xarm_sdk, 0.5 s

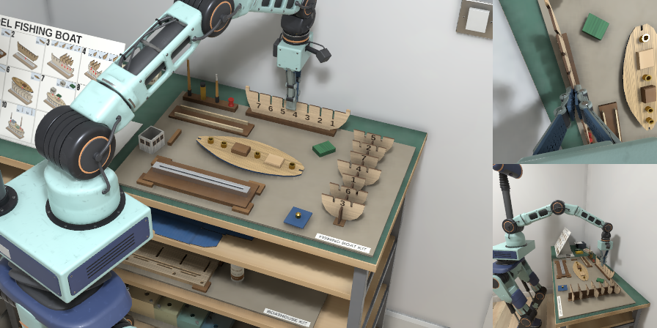R 698 6 879, 0 1 -100, -95 -30 -1, 3. Camera -630 -931 2017, 60 49 -64, 64 -77 0
arm.set_servo_cartesian([697.8, 6.3, 879.1, -179.6, 0.3, -72.6])
arm.set_gripper_position(16)

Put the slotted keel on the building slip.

arm.set_servo_cartesian([660.3, 8.6, 916.3, -179.5, 0.2, -72.5])
arm.set_gripper_position(0)
